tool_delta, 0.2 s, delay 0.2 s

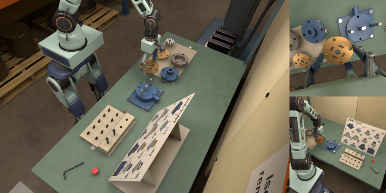R 59 806 868, 0 100 0, -53 1 -85, 111. Base. Camera 924, 3 78 62, 100 -4 0

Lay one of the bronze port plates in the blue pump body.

R539580468499500500487 B500500500
